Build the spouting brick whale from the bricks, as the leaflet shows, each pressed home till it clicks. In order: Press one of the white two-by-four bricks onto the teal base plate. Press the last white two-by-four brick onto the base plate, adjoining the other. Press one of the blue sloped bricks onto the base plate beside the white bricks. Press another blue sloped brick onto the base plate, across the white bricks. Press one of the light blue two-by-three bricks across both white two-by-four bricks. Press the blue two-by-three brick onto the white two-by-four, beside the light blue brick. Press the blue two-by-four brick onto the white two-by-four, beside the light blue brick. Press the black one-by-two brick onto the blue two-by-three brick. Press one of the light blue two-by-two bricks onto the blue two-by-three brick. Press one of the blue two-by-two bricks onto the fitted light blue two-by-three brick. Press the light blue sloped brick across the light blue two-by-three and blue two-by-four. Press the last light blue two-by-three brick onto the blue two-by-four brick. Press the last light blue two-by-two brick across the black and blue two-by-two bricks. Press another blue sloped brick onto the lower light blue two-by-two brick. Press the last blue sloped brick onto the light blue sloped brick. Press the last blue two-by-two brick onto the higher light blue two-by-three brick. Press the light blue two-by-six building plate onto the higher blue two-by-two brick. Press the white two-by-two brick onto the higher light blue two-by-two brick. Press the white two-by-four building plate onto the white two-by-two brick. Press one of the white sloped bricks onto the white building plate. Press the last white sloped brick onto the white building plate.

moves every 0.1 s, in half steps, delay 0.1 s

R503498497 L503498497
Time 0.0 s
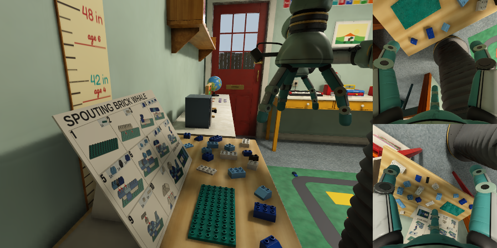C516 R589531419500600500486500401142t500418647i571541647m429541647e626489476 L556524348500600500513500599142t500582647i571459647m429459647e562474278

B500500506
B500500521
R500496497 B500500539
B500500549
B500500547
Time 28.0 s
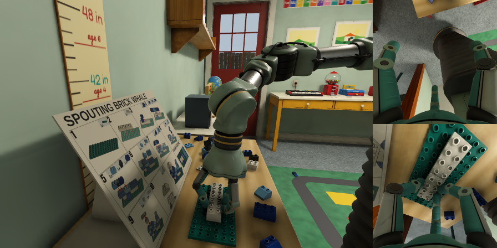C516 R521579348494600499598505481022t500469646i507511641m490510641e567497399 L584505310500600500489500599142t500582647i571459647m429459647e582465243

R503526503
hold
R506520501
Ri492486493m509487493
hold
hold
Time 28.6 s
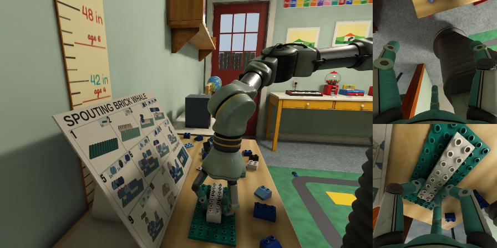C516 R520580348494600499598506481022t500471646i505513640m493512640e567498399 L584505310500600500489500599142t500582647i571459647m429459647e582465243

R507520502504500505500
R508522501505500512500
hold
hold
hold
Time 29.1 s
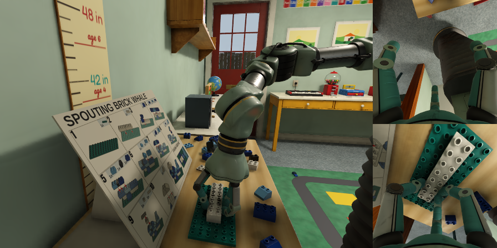C516 R520580348487599501597513481022t500471646i504513640m493513640e567498400 L584505310500600500489500599142t500582647i571459647m429459647e582465243

hold
R507508502t500513496i495493497m505494497
R507498502t500499500i499500500m501500500
R507496502t500498500i501501500m499501500
Rt500497500i502501500m498501500
R506494501t500497500i503502500m497502500
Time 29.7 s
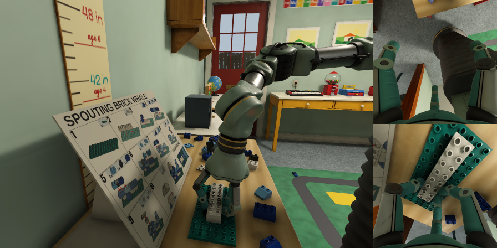C516 R521580348489599501598512481026t500468646i506514640m491514641e567497400 L583505310500600500489500599142t500582647i571459647m429459647e582465243

Rt500493500i514505503m488505503
R504490502t500492500i519505505m483505504
R501490502t500495500i520504505m483504505
R501482502t500501500i514502503m487502503
R503472500500498500500t500504500i505497502m496498502
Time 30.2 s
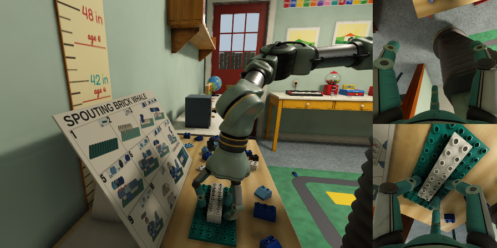C516 R521579348489599501598511481054t500461646i526519645m473518645e567496401 L583505310500600500489500599142t500582647i571459647m429459647e582465243

R506464498500492500500t500504500m500497501
R509460492503480500500t500504500
R519470482506452498500t500504500
R529480469509424495500t500504500i499500500
R537490460509402492500i496498499m504497499
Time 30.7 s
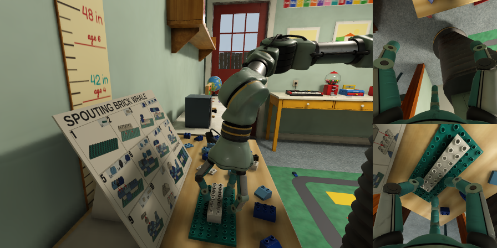C516 R523573346489599501599511498048t500466646i527515646m473516646e567492401 L583505310500600500489500599142t500582647i571459647m429459647e582465243

R539494455508394494500t500509497i486493495m513492495
R539494455508392494500t500503500i496498499m504498499
R539496455508394494500t500499501i504502501m496502501
R539498455508394494500t500496502m492505503
R539498455505394493500i506503502
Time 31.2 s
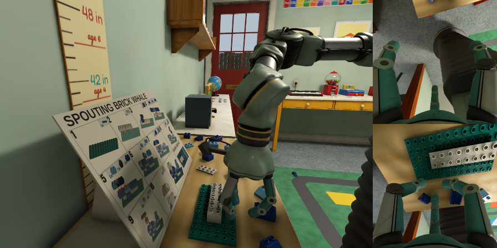C516 R531572335494600501567503574042t500470646i525514646m475514646e567488392 L583505310500600500489500599142t500582647i571459647m429459647e582465243

R540498457503392495500
R538498458503392495500
R538498458503392495500
R538498458502396493500
R535500461501406494500
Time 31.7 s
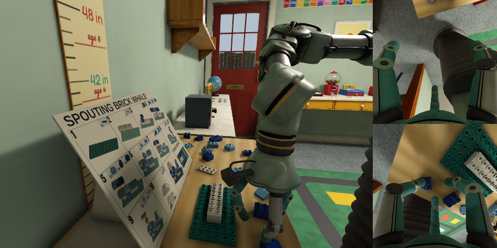C516 R539572326498600501494499600046t500469647i527515647m473515647e567486385 L583505310500600500489500599142t500582647i571459647m429459647e582465243

R529500469501420494500
R521502478500442497500
R515500487499462498500
R509500495
hold
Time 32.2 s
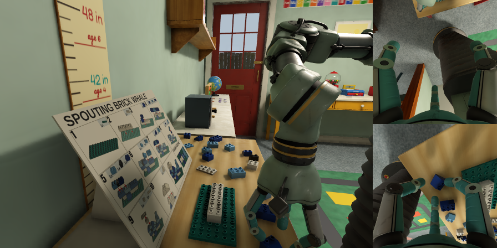C516 R543573320500600500454500589046t500469647i527515647m473515647e567486381 L583505309500600500489500599142t500582647i571459647m429459647e582465243

R501498502500498500500
hold
hold
hold
R503510503
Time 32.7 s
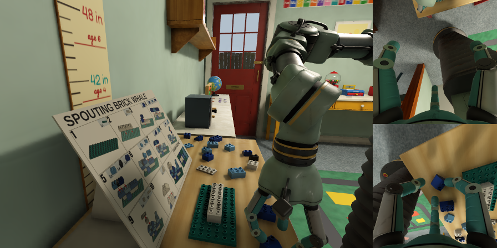C516 R543573320500600500453500588046t500469647i527515647m473515647e568486381 L583505309500600500489500599142t500582647i571459647m429459647e582465243

R503524503
R503534503
R501532502
R501524502
R503516503
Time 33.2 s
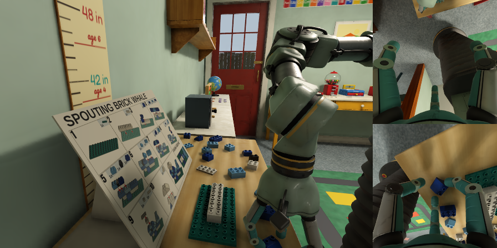C516 R543579321500600500453500588046t500469647i527515647m473515647e568491380 L583505309500600500489500599142t500582647i571459647m429459647e582465243

hold
hold
hold
Rt500504500i496498500m504498500
R503498500t500512500i489494500m510494500
Rt500512500m511494500
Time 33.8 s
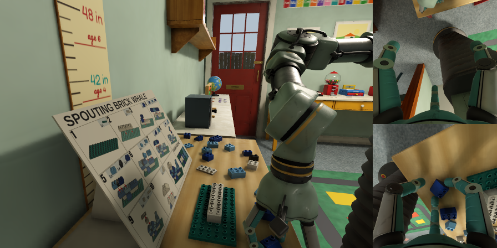C516 R543580321500600500453500588043t500471647i525515647m475515647e568491380 L583505309500600500489500599142t500582647i571459647m429459647e582465243

Rt500502499i497498499m503498499
Rt500502498i493497496m507497496
Rt500506496i486493492m514493492
Rt500511494i481491490m519491490
hold
